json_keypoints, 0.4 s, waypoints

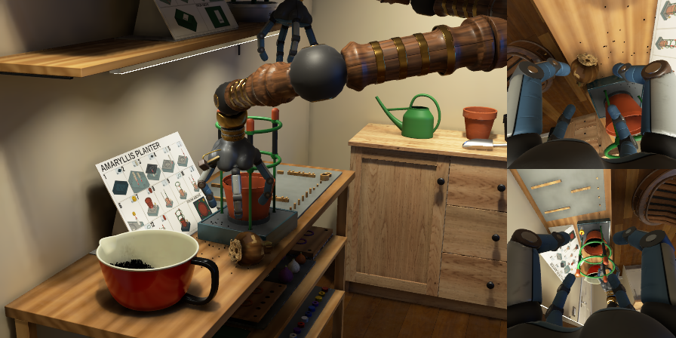R 815 -324 496, 5 25 -97, -57 80 18, 109, tips 0 -65 179, 64 0 179, 0 64 179, -64 0 179. L 780 139 187, 1 -16 -99, 91 42 -6, 107, tips 0 64 179, 64 0 179, 0 -63 179, -64 0 179. Base. Camera 117 1671 775, 36 -89 -29, -93 -37 0
{"right": {"points": [809.4, -353.8, 612.4, 852.0, -375.5, 484.8, 778.9, -271.6, 508.1], "thumb": [0.0, -64.6, 179.0], "index": [64.4, 0.0, 178.6], "middle": [-0.4, 64.2, 178.9], "ring": [-64.1, 0.0, 178.8]}, "left": {"points": [778.1, 158.7, 305.1, 837.5, 165.9, 183.1, 722.0, 112.5, 190.2], "thumb": [0.0, 63.7, 178.8], "index": [63.9, -0.1, 179.1], "middle": [0.2, -63.4, 179.0], "ring": [-63.7, 0.0, 178.6]}, "base": [0.0, 0.0, 0.000]}

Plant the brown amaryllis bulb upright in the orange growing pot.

{"right": {"points": [809.3, -353.8, 612.3, 852.1, -375.6, 484.7, 778.8, -271.5, 508.0], "thumb": [0.0, -64.1, 179.0], "index": [64.0, 0.0, 178.6], "middle": [-0.4, 63.8, 178.9], "ring": [-63.7, 0.0, 178.8]}, "left": {"points": [763.1, 157.5, 227.8, 822.7, 154.2, 105.6, 702.3, 111.5, 115.2], "thumb": [0.0, 63.7, 178.7], "index": [64.0, -0.2, 179.0], "middle": [0.2, -63.5, 178.8], "ring": [-63.8, 0.1, 178.5]}}
